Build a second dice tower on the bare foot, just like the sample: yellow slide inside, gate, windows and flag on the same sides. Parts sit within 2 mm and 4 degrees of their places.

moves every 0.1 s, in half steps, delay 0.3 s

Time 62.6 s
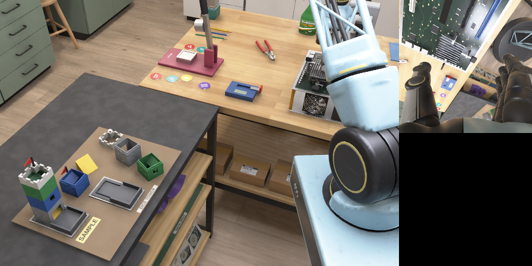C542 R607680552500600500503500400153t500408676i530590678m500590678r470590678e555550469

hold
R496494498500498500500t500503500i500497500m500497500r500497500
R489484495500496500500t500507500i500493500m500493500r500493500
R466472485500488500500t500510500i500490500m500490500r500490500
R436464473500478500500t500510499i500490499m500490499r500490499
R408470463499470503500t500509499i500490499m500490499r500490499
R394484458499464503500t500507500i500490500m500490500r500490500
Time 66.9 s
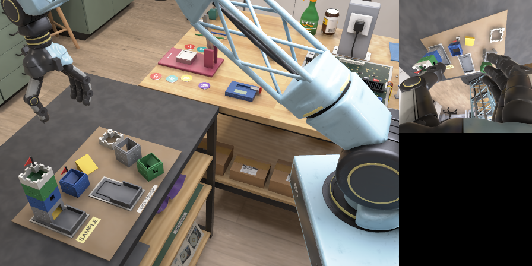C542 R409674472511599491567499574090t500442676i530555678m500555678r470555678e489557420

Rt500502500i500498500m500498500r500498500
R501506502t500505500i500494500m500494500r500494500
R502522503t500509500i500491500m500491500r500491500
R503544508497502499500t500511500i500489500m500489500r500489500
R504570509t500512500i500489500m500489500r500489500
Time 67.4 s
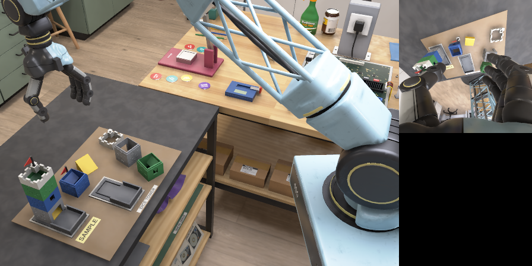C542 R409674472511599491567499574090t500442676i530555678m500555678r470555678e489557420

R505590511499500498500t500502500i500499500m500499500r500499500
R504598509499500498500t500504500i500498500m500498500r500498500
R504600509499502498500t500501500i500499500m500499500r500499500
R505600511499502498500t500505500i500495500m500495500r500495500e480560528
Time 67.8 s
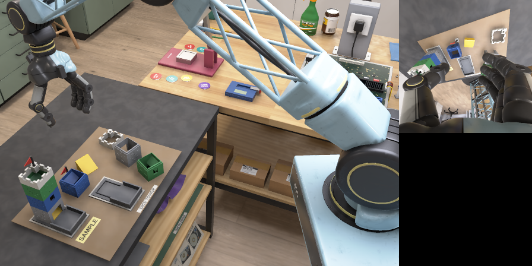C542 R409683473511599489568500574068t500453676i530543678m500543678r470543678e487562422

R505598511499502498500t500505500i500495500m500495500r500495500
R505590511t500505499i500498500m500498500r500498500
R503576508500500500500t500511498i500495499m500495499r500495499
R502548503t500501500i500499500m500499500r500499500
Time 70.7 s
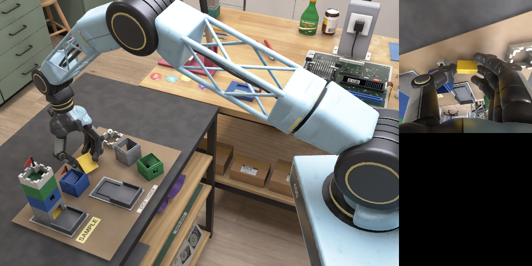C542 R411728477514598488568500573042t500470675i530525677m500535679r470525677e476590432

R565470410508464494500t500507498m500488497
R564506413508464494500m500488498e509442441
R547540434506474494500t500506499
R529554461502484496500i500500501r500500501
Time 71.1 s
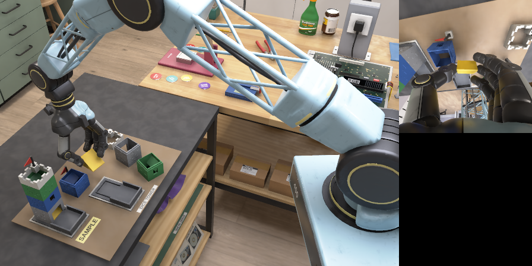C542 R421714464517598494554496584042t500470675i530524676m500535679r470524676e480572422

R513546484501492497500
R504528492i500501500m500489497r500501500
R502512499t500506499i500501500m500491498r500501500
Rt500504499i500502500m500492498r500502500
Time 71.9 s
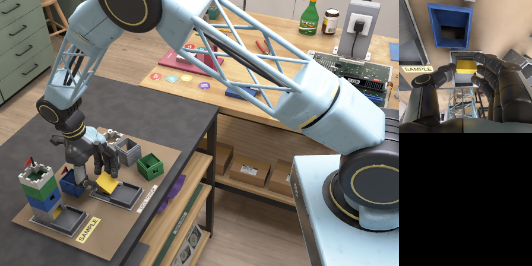C542 R430725452521598501538491592042t500469676i530526677m500534679r470526677e479568413

R501508497505500497500i500499500r500499500
R499510496t500507498m500489497
R499508498
R499506498
R499504496
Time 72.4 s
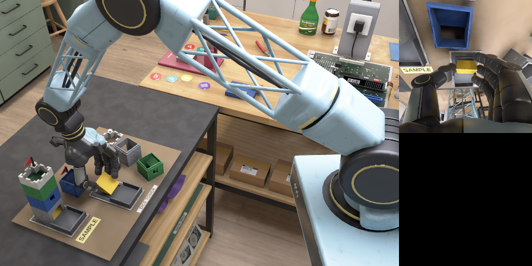C542 R430726452522598503538489592042t500469676i530526677m500534679r470526677e478569411

R501502497497498502500
R501504502493498504500
R501504504491500504500
R500504507491502504500
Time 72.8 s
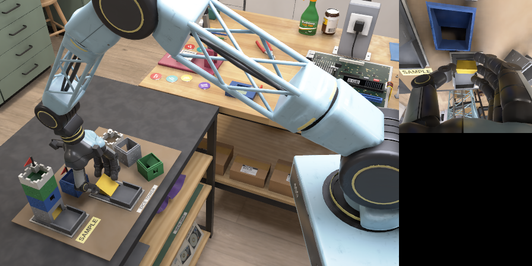C542 R430727452522597503538489592042t500469676i530525677m500534679r470525677e477570411

R499504506492500503500
Rt500505499m500492498
R500500500498500501500t500502500m500497500
R500498500t500499500m500501500
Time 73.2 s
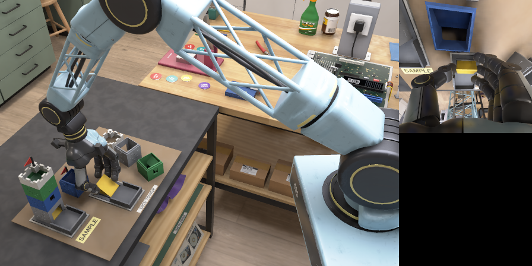C542 R430728452520598498538495592042t500469676i530525677m500534678r470525677e479570416

Ri500501500r500501500
Rt500499500i500502500r500502500
Rt500499500m500501500
Rt500497500i500504500m500503500r500504500
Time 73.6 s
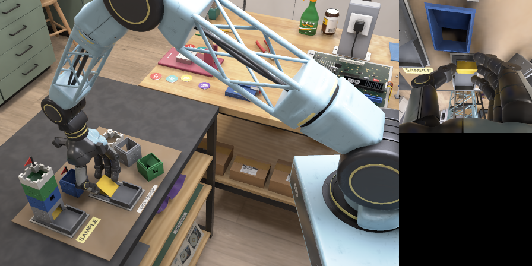C542 R430728452519598496538497593045t500468676i530525677m500535679r470525677e479570418

Rt500493499i500508500m500506499r500508500
Rt500495500i500508501m500503500r500508501
Rm500501500
R500496500t500498500i500504501r500504501
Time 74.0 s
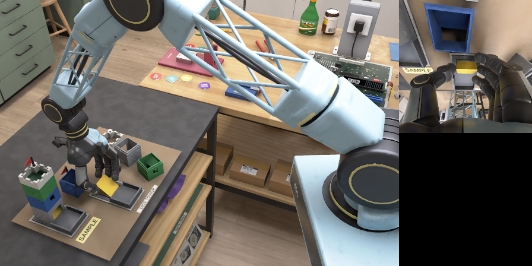C542 R430728453519598496538497593048t500466676i530529677m500537679r470529677e479570418

R500488500t500495500i500506500m500503499r500506500
R503472505500502500500t500492500i500509500m500507500r500509500
R510452515499504503500t500489500i500511500m500510500r500511500
R519440535502510506500t500492500m500506500
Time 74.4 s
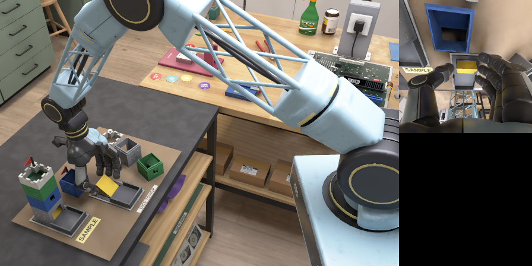C542 R430728453519598496538497593055t500461676i530536678m500540678r470536678e479570418

R532442563504516509500m500502500
R541458583503522512500
R549480595506526516500e551470555
R549494595506526516500
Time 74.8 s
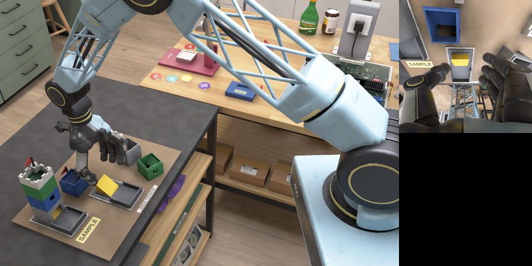C542 R432717458515599496543497590073t500452676i530547678m500548678r470547678e484563419

R543500585506522513500
R534506564506518508500
R520512537504510507500
R508514516502504503500
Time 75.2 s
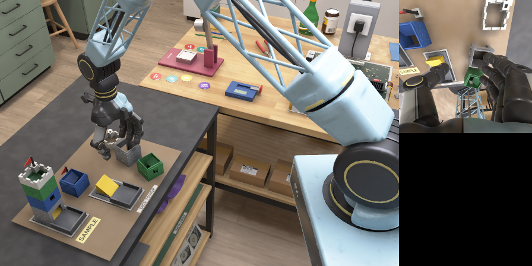C542 R442713478504600498559499581074t500451676i530548678m500548678r470548678e494556429

R503508505
hold
hold
hold
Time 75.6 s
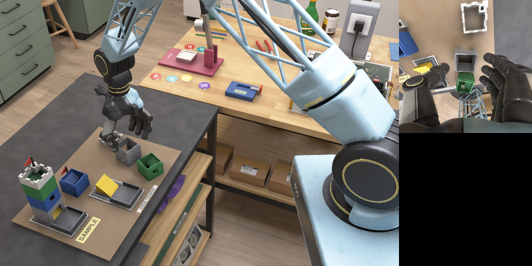C542 R446716485500600500564500577074t500451676i530548678m500548678r470548678e498556434

R497510499
R496520501
R496528501
R497530502t500502500i500498500m500498500r500498500
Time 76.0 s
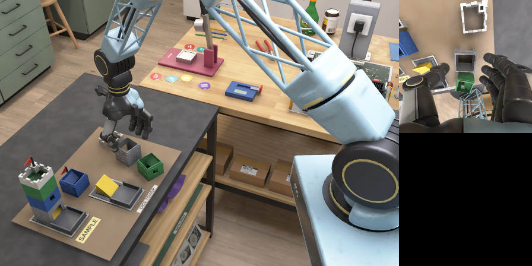C542 R446716485500600500564500577074t500451676i530548678m500548678r470548678e497556434

R500528500t500505500i500495500m500495500r500495500
R500522500t500509500i500491500m500492500r500491500
R500512500t500505500i500490500m500490500r500490500
R502506499t500505500i500495500m500495500r500495500
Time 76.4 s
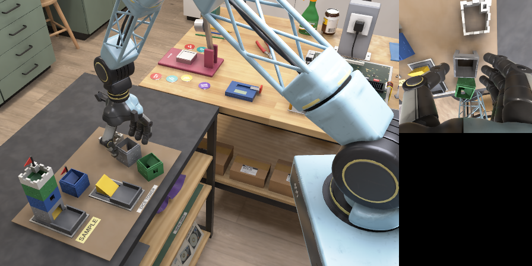C542 R445722485500600500564500577072t500452676i530547678m500547678r470547678e495560436

Rt500505500i500496500m500495500r500496500
Ri500499500m500498500r500498500
R500500500t500509498i500496499m500496499r500496499
Rt500514497i500493498m500493498r500493498
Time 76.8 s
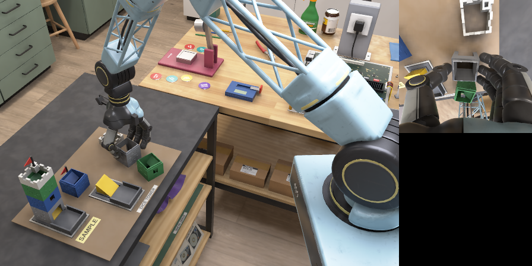C542 R445725485500600500564500577057t500458676i530538678m500538678r470538678e494563436

Rt500513497
R500492500i500492499m500493499r500493499
R500480500500498500500i500493499
R499458496500488500500
R496440491500474500500t500512498i500494499m500494499
R493440483502450499500t500511498r500494499
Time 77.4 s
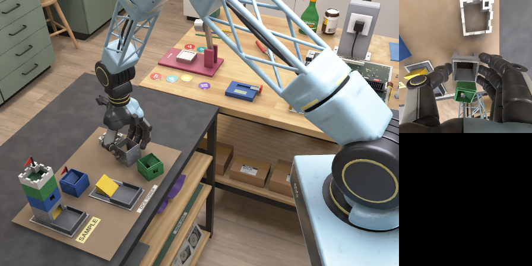C542 R445724485500600500564500577054t500460676i530537678m500537678r470537678e495561436

R492454474502426499500
R490476468502410499500e531476510
R490490468502402499500e528486520
R489498466502400499500m500495499e525492522
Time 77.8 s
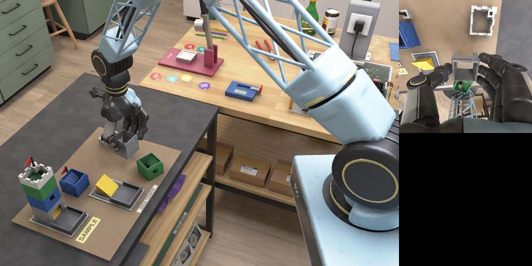C542 R444714484500600501547499589054t500460676i530537678m500537678r470537678e499555434

R489500466503400501500t500510498
R489500466501400502500
R489498466501400502500i500495499r500495499
R490500468501400502500
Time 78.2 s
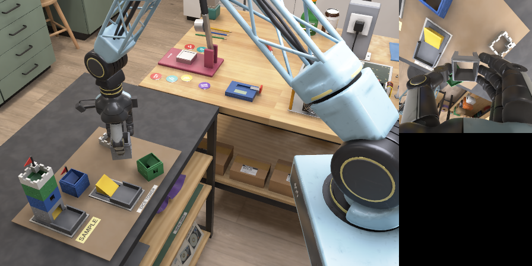C542 R442710476500600503477498597054t500460676i530537678m500537678r470537678e504551437

R489500466501400502500
R489500466499400503500e533510545
R490500468499400503500e536516550
R492498470499400503500
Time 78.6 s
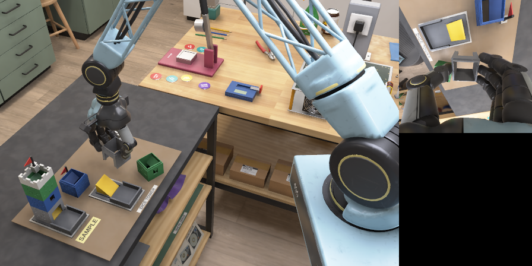C542 R440710469497600503416496554054t500460676i530537678m500537678r470537678e509550442

R489500466498400504500
R489500466497400502500
R489500469497402502500
R488502472497412502500
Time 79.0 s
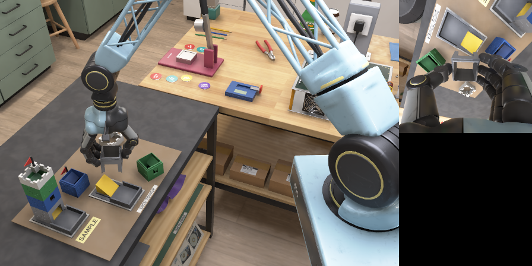C542 R437710461494600499404494472054t500460676i530537678m500537678r470537678e518554454

R490504475498426501500e514536539
R494510484498450501500
R497516492498474501500
R499512496
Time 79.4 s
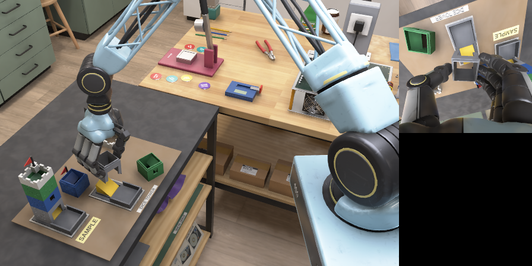C542 R435710455495600493439492421054t500460676i530537678m500537678r470537678e521560461

R501504497500498500500
hold
hold
hold
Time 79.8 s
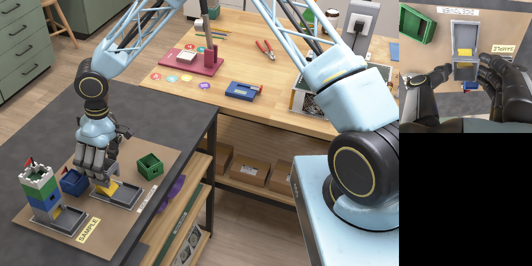C542 R434713453496600492461491409054t500460676i530537678m500537678r470537678e521565465

R500504500
R500508500
R498510501
R498510501
R500510500
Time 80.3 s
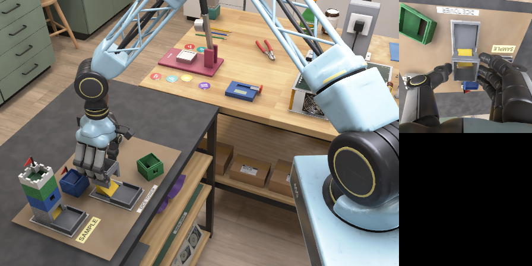C542 R435713453496600492461491408054t500460676i530537678m500537678r470537678e521565465

R501508497503500501500
hold
R499502496500500500500
R499502498
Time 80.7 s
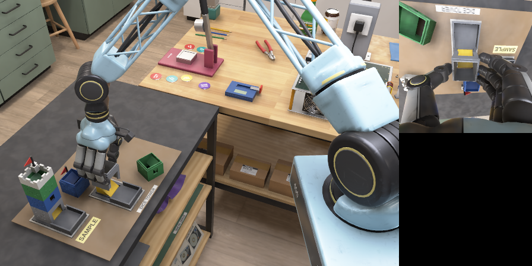C542 R434716453496600492461491408054t500460676i530537678m500537678r470537678e520567465

R499504498
R498506497503500498500
R499508496506500498500
R499508496508500497500
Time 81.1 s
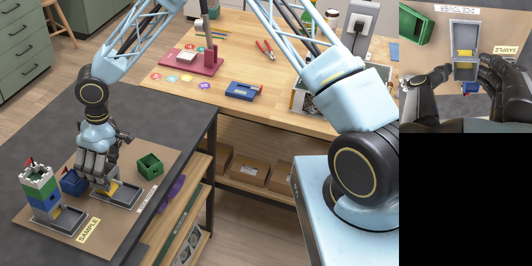C542 R434716452496600492461491408054t500460676i530537678m500537678r470537678e519567465

R501508497509500496500
R499510496508500497500
R499510496506500498500
R502510499503500498500
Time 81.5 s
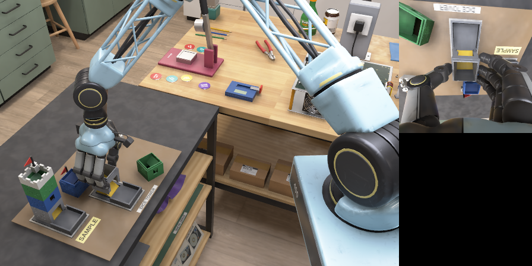C542 R434718452498600496461495408054t500460676i530537678m500537678r470537678e516566462

R501510497
R500512500
R500510500
R500508500
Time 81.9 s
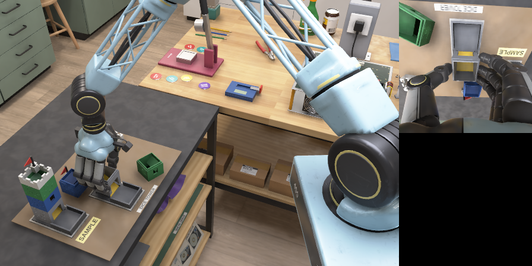C542 R434720451500600500461500408054t500460676i530537678m500537678r470537678e512566459

R500508500t500509498
Rt500504500i500498500m500498500r500498500
Rt500499500i500501500m500501500r500501500
hold
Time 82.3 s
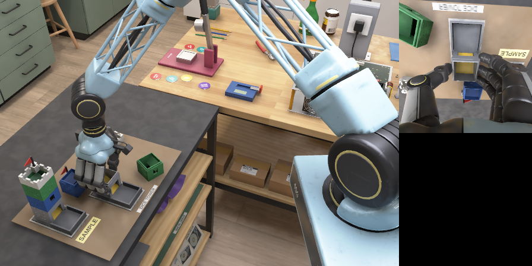C542 R434723451500600500461500408054t500460676i530537678m500537678r470537678e511567459

R500500500t500499500i500501500m500501500r500501500
Ri500501500m500501500r500501500
Rt500498500i500503500m500502500r500503500
Rt500497500m500503500
hold
Rt500499500
R502492499t500497500i500504500m500504500r500504500
R500482500t500494500i500507500m500507500r500507500
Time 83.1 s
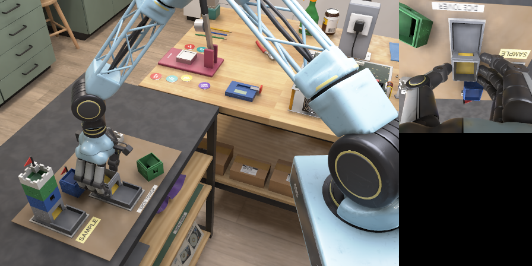C542 R434723451500600500461500408061t500457676i530540678m500540678r470540678e511568459

R489472505498500501500
R477470513497500502500
R452480522492502503500e508526526
R424492527488504503500e496556537
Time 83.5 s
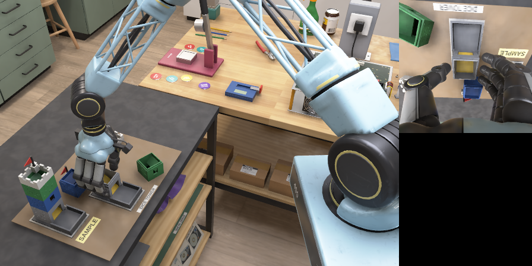C542 R434721451500600500461500408069t500453676i530545678m500545678r470545678e511566459

R414500519486504505500e485566532
R416502504487504506500
R438500494492504506500
R464500493495502503500
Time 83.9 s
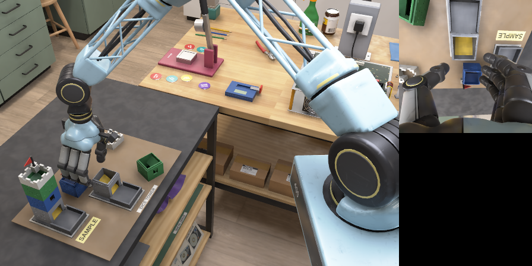C542 R419717456497600492459492409074t500451676i530547678m500547678r470547678e511575465

R486500497
R497500499499500503500
hold
hold
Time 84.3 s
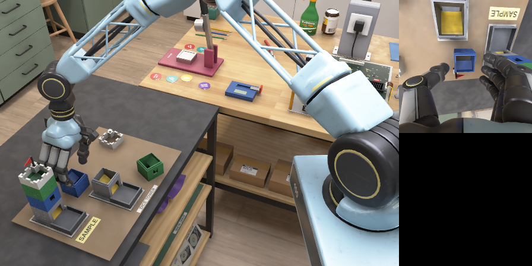C542 R410717455495599487457487411074t500451676i530547678m500547678r470547678e508581465

R501512497
R501524497
R501534497
R500534500t500502500i500498500m500498500r500498500
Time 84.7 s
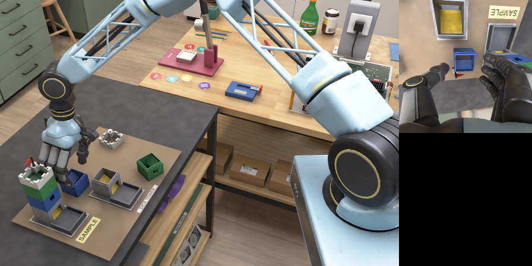C542 R410717455494599487458486411074t500451676i530547678m500547678r470547678e508581466

R500530500t500505500i500495500m500495500r500495500
R500524500t500509500i500491500m500491500r500491500
R500516500t500506500i500495500m500495500r500495500
R500508500t500504500i500498500r500498500
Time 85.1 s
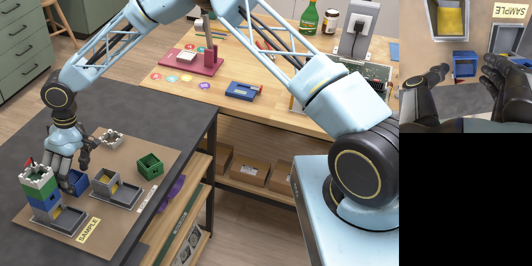C542 R410724454494599487458486410073t500451676i530547678m500547678r470547678e506585466

Rt500501500i500499500m500499500r500499500
Rt500504500i500496500m500495500r500496500
Ri500498500m500498500r500498500
Rt500509498i500496499m500496499r500496499
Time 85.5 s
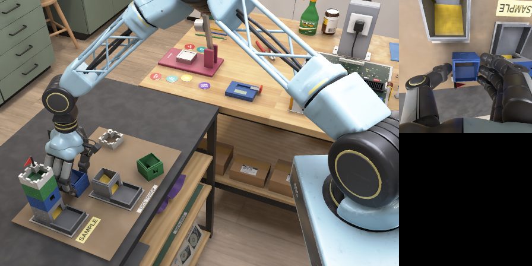C542 R410728454494599487458486411060t500458676i530541678m500541678r470541678e505588466

Rt500514497i500494499m500494499r500494499
R500494500t500514497i500493499m500493499r500493499
R502482499500502500500t500515497i500492499m500491499r500492499
R504458499500512500500t500514497r500491499e515470497
R508434502500526500500m500492499r500492499
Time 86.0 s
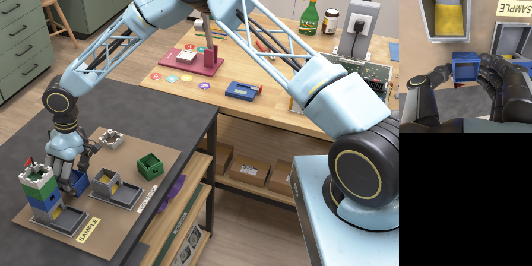C542 R410728454494599487458486410054t500461675i530538678m500538678r470538678e505587466

R517422503500552500500t500513498i500493499r500493499
R523422502500576500500t500512498i500494499m500493499
R526442502500586500500
R527464504499588498500t500511498m500494499r500494499
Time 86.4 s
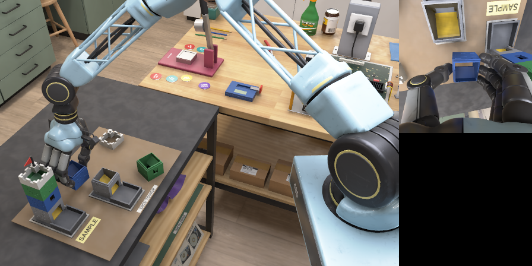C542 R411717455492599489445486418054t500461675i530537678m500538678r470538678e508581465

R526482502499588498500i500495499e492440442
R524492500500586500500t500510498
R525498498500586500500
R525500498500588500500m500495499r500495499
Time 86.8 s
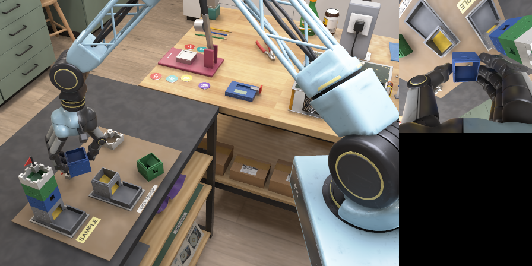C542 R416706456487599496406486468054t500461676i530537678m500538678r470538678e511561454

R524500496502588499500
R524498496502590499500
R524498493502592499500
R525500490502594499500
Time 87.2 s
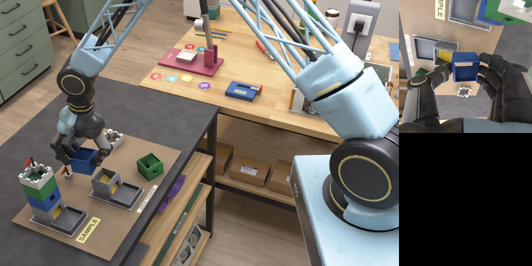C542 R422706456486599504406486532054t500461676i530537678m500538678r470538678e506551439

R524500489501596497500e465494423
R523500487501600497500e468498427
R525500488502600499500
R523500487502594499500
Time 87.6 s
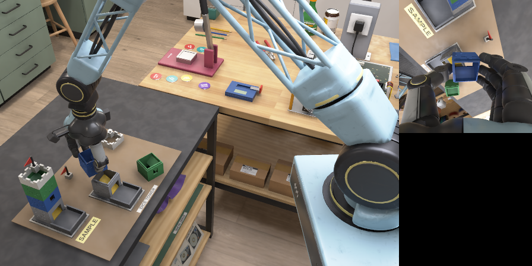C542 R427706454493599512449486585054t500461676i530537678m500538678r470538678e499546421

R520502487502582499500
R514510493501558497500
R509516496499532498500
R503514498500514500500
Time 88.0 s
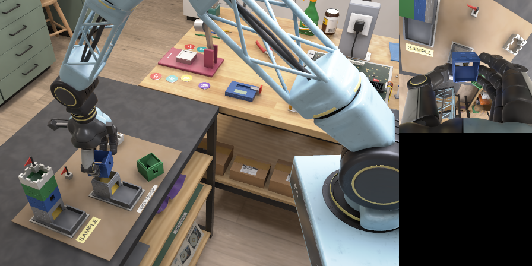C542 R433706452503599514518486597054t500461676i530537678m500538678r470538678e493546406

hold
hold
hold
hold
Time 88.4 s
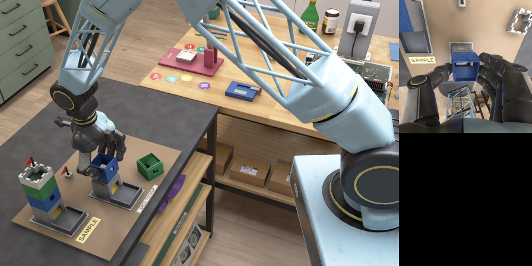C542 R434709451506599513540486591054t500461676i530537678m500538678r470538678e489549402

R500502500
R500506500
R500510500
R500510500
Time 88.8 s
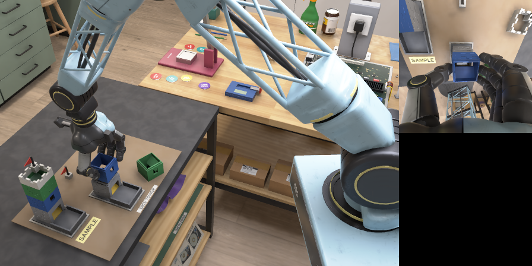C542 R434709451506599513539486591054t500461676i530537678m500538678r470538678e489549402

R500508500
R500508500
R502510499
R502510499t500509498
